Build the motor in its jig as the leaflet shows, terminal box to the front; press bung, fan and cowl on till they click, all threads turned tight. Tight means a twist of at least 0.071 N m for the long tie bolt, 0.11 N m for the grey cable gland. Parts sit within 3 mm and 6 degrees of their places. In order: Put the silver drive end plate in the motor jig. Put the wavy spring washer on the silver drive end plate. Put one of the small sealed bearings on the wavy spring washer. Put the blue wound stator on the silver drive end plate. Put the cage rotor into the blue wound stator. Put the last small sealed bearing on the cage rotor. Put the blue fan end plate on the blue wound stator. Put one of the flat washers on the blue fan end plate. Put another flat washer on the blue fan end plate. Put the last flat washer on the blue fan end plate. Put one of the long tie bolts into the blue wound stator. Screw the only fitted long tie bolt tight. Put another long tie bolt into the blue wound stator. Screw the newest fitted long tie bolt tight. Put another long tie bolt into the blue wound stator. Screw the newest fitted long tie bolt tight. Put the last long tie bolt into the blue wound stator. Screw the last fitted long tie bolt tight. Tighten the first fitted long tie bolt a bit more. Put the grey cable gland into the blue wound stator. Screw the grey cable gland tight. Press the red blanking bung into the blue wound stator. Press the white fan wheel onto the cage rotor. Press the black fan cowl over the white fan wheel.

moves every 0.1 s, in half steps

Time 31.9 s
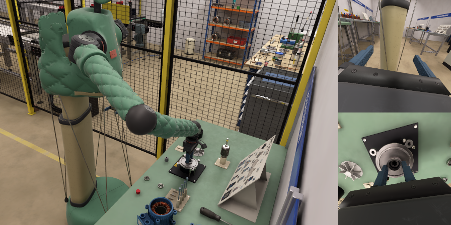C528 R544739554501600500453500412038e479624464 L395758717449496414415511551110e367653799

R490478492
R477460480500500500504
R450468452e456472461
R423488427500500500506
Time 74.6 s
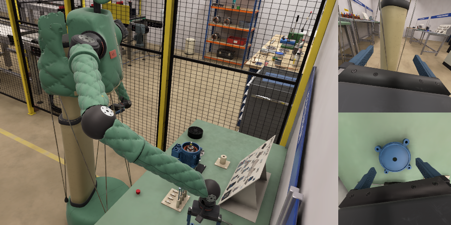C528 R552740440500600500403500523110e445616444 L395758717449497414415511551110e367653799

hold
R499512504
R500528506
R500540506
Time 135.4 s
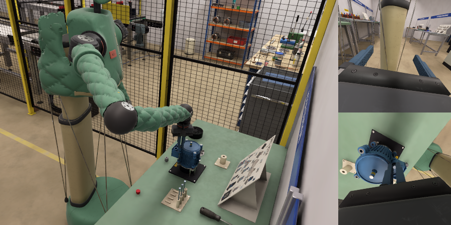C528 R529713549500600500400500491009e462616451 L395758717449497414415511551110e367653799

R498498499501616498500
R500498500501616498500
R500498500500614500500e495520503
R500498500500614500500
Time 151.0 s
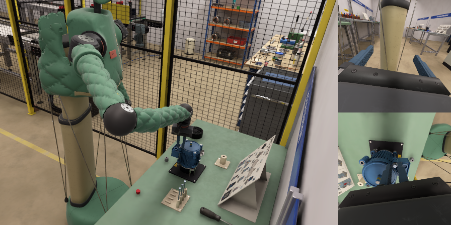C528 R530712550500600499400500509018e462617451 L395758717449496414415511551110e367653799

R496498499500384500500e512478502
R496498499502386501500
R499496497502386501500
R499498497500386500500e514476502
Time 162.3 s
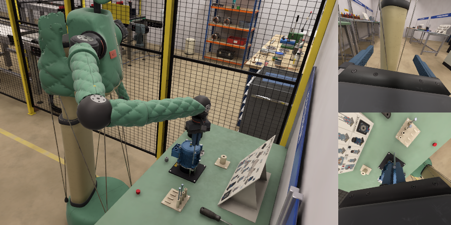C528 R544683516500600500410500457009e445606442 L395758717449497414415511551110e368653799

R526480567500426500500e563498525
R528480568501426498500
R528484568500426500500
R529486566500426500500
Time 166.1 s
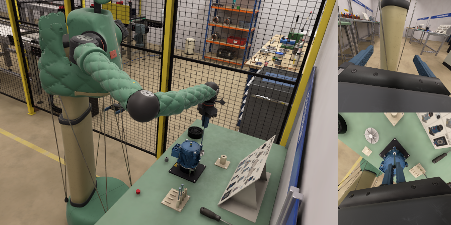C528 R560683559500600500552500415009e481608462 L395758717449496414415511551110e367653799

hold
R497494497
R499486497
R503480499
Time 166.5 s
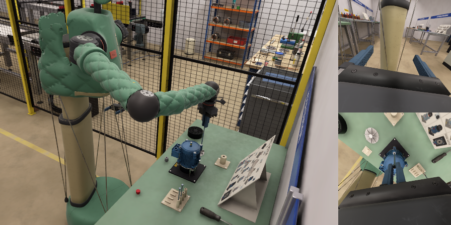C528 R561682559500600500552500415009e481608462 L395758717449496414414511551110e367653799

R508480502
R511484504
R514488502
R511492499
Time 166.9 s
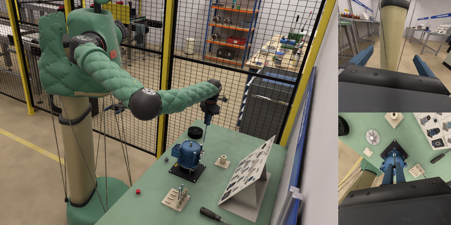C528 R563680560500600500552500415009e483607463 L395758717449496414415511551110e367653799

hold
hold
hold
hold
hold
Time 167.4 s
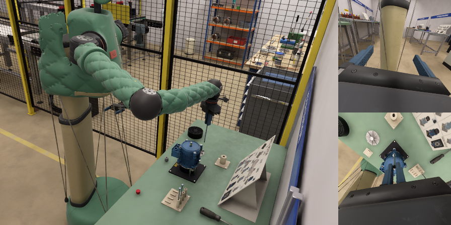C528 R564679559500600500552500415009e483607464 L395758717449496414415511551110e367653799

R490500497
R482504496
R478506495
R481506494
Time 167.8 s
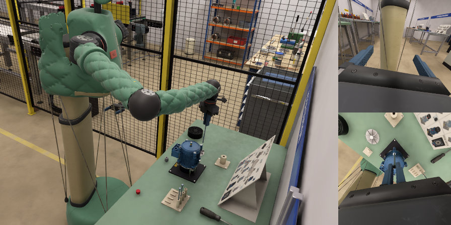C528 R561680559500600500552500415009e482607462 L395758717449496414414511551110e367653799

R487508496
R492510498
R496512499
R498512499e506504506
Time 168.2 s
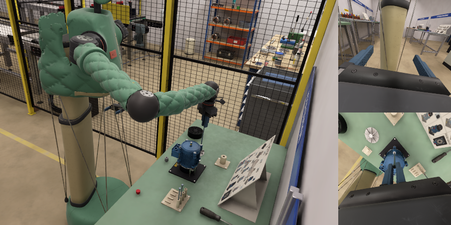C528 R560683559500600500552500415009e481608462 L395758717449496414414511551110e367653799

R498508499e508498507
hold
hold
hold
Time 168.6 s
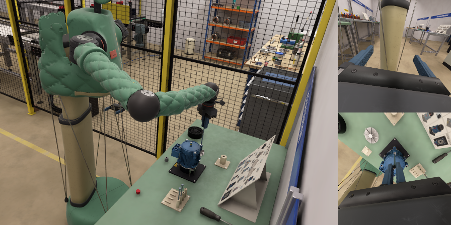C528 R560684559500600500552500415009e481608462 L395758717449496414415511551110e367653799

R497512497
R497528497
R496538499
R498538499501500498500
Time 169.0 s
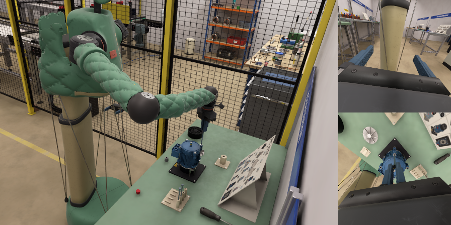C528 R560690559500600500552500415009e481610463 L395758717449496414414511551110e367653799

R498546499
R497552497
R497552497
R496554499
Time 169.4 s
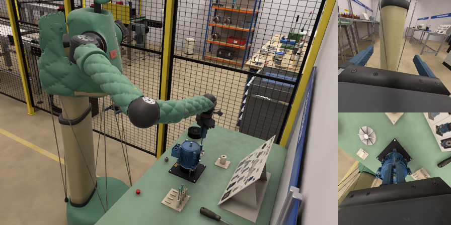C528 R560702559500600500552500415009e481615464 L395758717449496414415511551110e367653799

R496552499
R499548497
R499536497
R496524499
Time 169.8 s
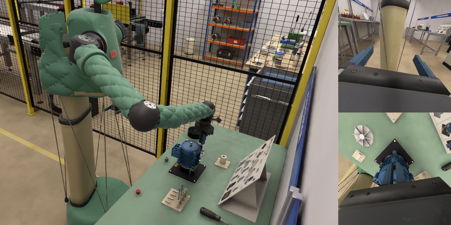C528 R560711559501600500552500415009e482620465 L395758717449496414415511551110e367653799

R496512499
hold
hold
R499500497500546500500
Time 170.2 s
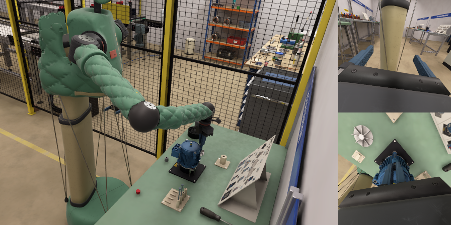C528 R560712559501600500549500413009e482621466 L395758717449496414415511551110e367653799

R499500497500592500500
R499500497500612500500e500520506
R499500497500614500500
R498500499498616499500
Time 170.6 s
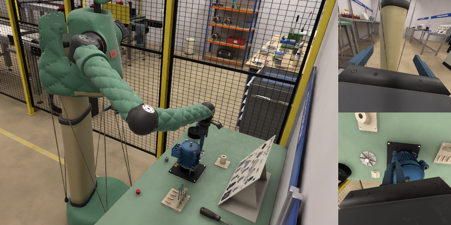C528 R560712559501600500471500404009e481625466 L395758717449496414415511551110e367653799

R498500499498616499500
R498500499500614500500
R498500499501616498500
R499500497501614498500e496522505
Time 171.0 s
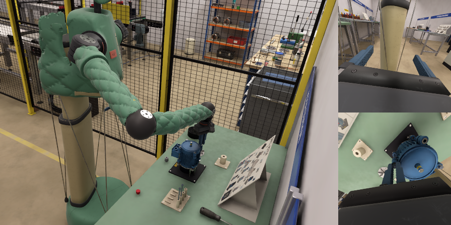C528 R560713559500600499410499457009e479630466 L395758717449496414415511551110e367653799

R499500497501614498500
R499500497500612500500
R498500499500612500500
R498500499500616500500
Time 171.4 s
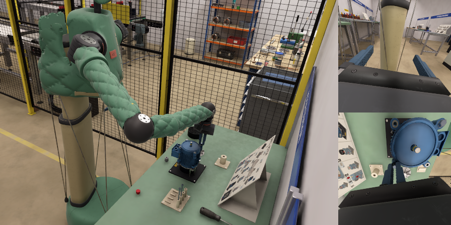C528 R560713559499600499407499536009e477635467 L395758717449496414415511551110e367653799

R498500499500614500500
R499500497500614500500
R499500497500614500500
R499500497498614499500e492524506
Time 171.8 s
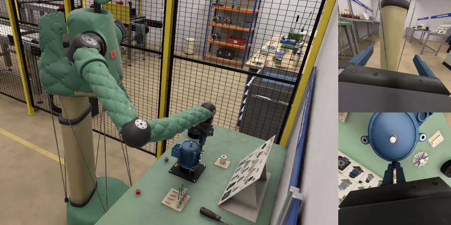C528 R560713559499600500464499593009e474641468 L395758717449496414414511551110e367653799

R499500497498614499500
R499500497500614500500
R499500497501614498500
R499500497500614500500
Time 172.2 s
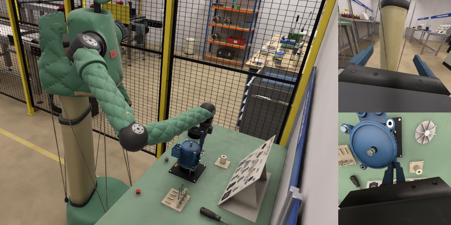C528 R560713559499600501544499590009e472647469 L395758717449496414414511551110e367653799

R499500497500614500500
R499500497500618500500e492530512
R499500497500618500500
R499500497498612499500
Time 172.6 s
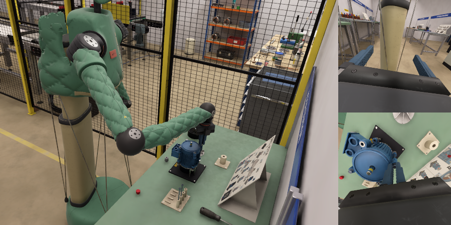C528 R560713559500600501596500527009e469653470 L395758717449496414414511551110e367653799

R499498497498572499500
R499498497500530500500
hold
hold
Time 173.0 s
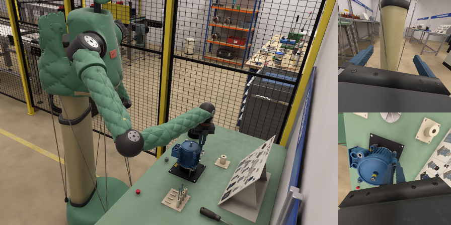C528 R560713559500600501600500505009e468656472 L395758717449496414415511551110e367653799

R499498497500500500510
R499498497500492500509
R498498499500452500500
R496498499501408498500
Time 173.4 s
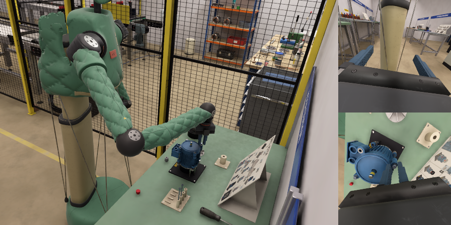C528 R560713559500600501596500528018e469655471 L395758717449496414415511551110e367653799

R496498499501386498500
R499496497500386500500
R499496497500386500500
R499496497500386500500e519464494
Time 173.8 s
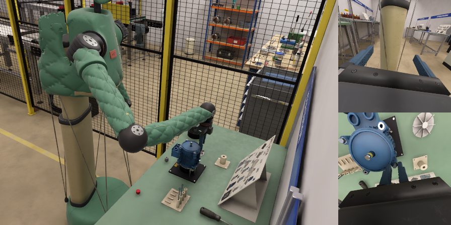C528 R560713559499600500543500590018e471649469 L395758717449496414415511551110e367653799

R496496499500388500500
R498496499500388500500
R498496499502384501500
R499496497502388501500
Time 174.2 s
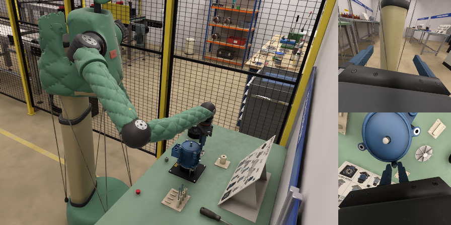C528 R560712559499600500463500593018e474642468 L395758717449496414415511551110e367653799

R497498497503386499500
R496498499501386498500e515472499
R496498499500384500500
R500496500500384500500
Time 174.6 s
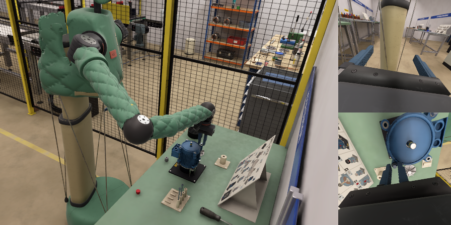C528 R560713559500600499406500535018e476636467 L395758717449496414414511551110e367653799

R498498499502386501500
R498496499502388501500
R497498497500386500500
R499496497501386498500e515472501
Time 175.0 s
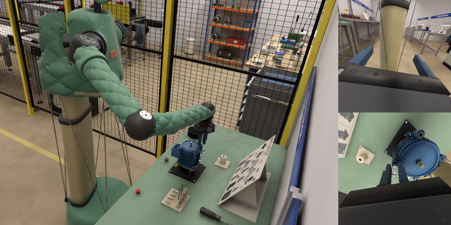C528 R560713559500600499411500454018e478631466 L395758717449496414415511551110e367653799

R496498499502388501500
R498496499500388500500
R498498499500388500500
R499496497500388500500
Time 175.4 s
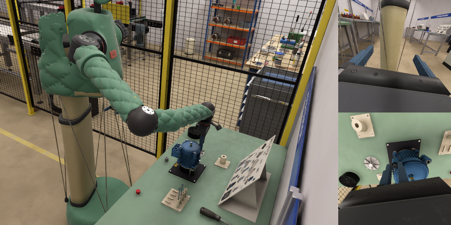C528 R560713559500600500473500404018e480626466 L395758717449496414415511551110e367653799

R497498497500386500500
R496498499502386501500
R496498499499394502500e513478504
R499496497500428500500
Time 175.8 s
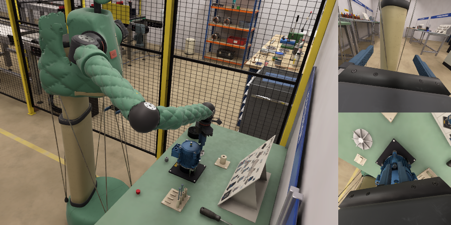C528 R560712559500600500549500413018e482622466 L395758717449496414414511551110e367653799

R498496499500470500482
hold
R498498499500504500500
R499498497500542500500
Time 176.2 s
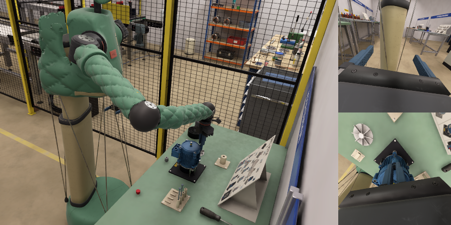C528 R560713559500600500551500414009e482621466 L395758717449496414415511551110e367653799

R499498497500586500500
R499498497500610500500
R499498497500614500500e497520503
R499498497501612498500
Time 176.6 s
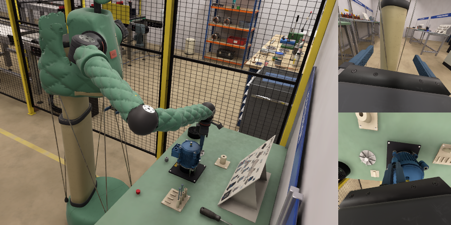C528 R560713559500600500475500403009e481625466 L395758717449496414415511551110e367653799

R499498497499614497500
R499498497500614500500
R499498497500614500500
R499498497500612500500
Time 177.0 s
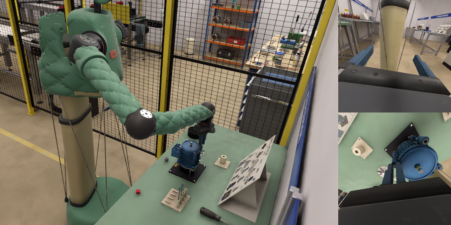C528 R560713559500600500412500452009e479630466 L395758717449496414415511551110e367653799

R499498497500612500500e496520505
R499498497498616499500
R499498497498614499500
R499498497498614499500
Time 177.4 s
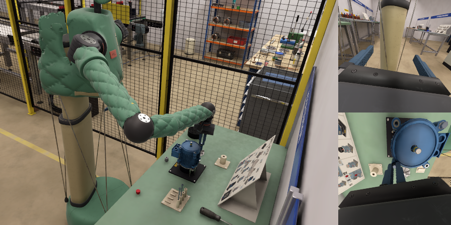C528 R560713559500600500406500534009e477635467 L395758717449496414414511551110e367653799

R499498497501616498500
R497498497501612498500
R497498497498610499500
R497498497498612499500e497524510
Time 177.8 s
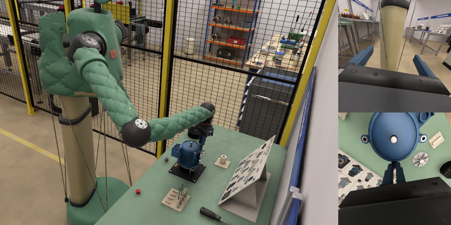C528 R560713559500600500461500592009e474641467 L395758717449496414414511551110e367653799

R499498497500614500500
R498498499500614500500
R497498497500614500500
R496498499500612500500
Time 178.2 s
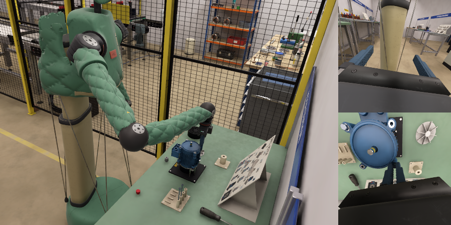C528 R560713559500600500542500591009e472647469 L395758717449496414415511551110e367653799

R496498499500614500500
R498498499500612500500e494528513
R498498499500618500500
R498498499500614500500
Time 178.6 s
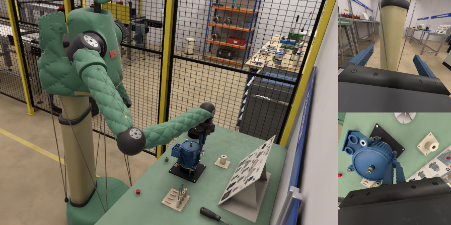C528 R560713559500600500596500529009e469653471 L395758717449496414415511551110e367653799

R498498499500582500500
R498498499500534500500
hold
hold
R498498499500498500510
